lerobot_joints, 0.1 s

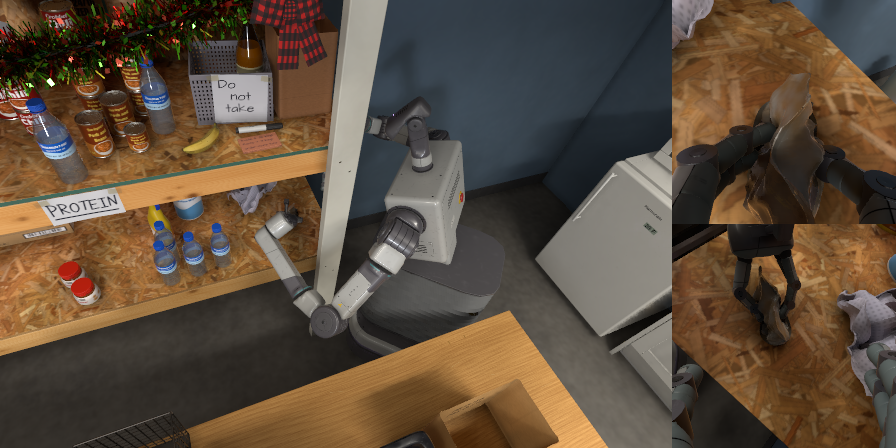R joints 81 38 -49 113 -105 82 -120, 572 -15 843, 24 51 -83, 96 -3 26, 126, tips 0 -75 146, 12 74 147, -12 74 147. L joints 41 43 -25 107 -99 67 -136, 591 101 708, 21 -71 -67, -96 -29 1, 26, tips 0 23 146, 12 -14 148, -12 -28 147. Torso joints 78. Camera 104 1048 1937, 19 -62 -76, -91 -39 10
{"right_j1.pos": 80.7, "right_j2.pos": 38.1, "right_j3.pos": -49.4, "right_j4.pos": 113.0, "right_j5.pos": -105.2, "right_j6.pos": 82.2, "right_j7.pos": -120.3, "right_grip.pos": 100, "right_thumb_x.pos": 0.0, "right_thumb_y.pos": -75.3, "right_thumb_z.pos": 145.6, "right_index_x.pos": 11.5, "right_index_y.pos": 73.6, "right_index_z.pos": 146.8, "right_middle_x.pos": -11.5, "right_middle_y.pos": 74.0, "right_middle_z.pos": 146.9, "left_j1.pos": 40.7, "left_j2.pos": 42.7, "left_j3.pos": -25.5, "left_j4.pos": 106.8, "left_j5.pos": -99.4, "left_j6.pos": 66.9, "left_j7.pos": -135.8, "left_grip.pos": 21, "left_thumb_x.pos": 0.0, "left_thumb_y.pos": 22.6, "left_thumb_z.pos": 146.1, "left_index_x.pos": 11.5, "left_index_y.pos": -14.1, "left_index_z.pos": 147.8, "left_middle_x.pos": -11.5, "left_middle_y.pos": -27.7, "left_middle_z.pos": 146.6, "t1.pos": 78.5}

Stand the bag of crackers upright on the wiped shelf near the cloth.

{"right_j1.pos": 80.7, "right_j2.pos": 38.0, "right_j3.pos": -49.4, "right_j4.pos": 113.0, "right_j5.pos": -105.2, "right_j6.pos": 82.2, "right_j7.pos": -120.3, "right_grip.pos": 100, "right_thumb_x.pos": 0.0, "right_thumb_y.pos": -75.5, "right_thumb_z.pos": 145.5, "right_index_x.pos": 11.5, "right_index_y.pos": 73.7, "right_index_z.pos": 146.7, "right_middle_x.pos": -11.5, "right_middle_y.pos": 73.6, "right_middle_z.pos": 147.4, "left_j1.pos": 40.7, "left_j2.pos": 42.7, "left_j3.pos": -25.5, "left_j4.pos": 106.7, "left_j5.pos": -99.4, "left_j6.pos": 66.9, "left_j7.pos": -135.8, "left_grip.pos": 9, "left_thumb_x.pos": 0.0, "left_thumb_y.pos": 20.2, "left_thumb_z.pos": 144.7, "left_index_x.pos": 11.5, "left_index_y.pos": -9.8, "left_index_z.pos": 146.1, "left_middle_x.pos": -11.5, "left_middle_y.pos": -26.9, "left_middle_z.pos": 146.5, "t1.pos": 78.4}
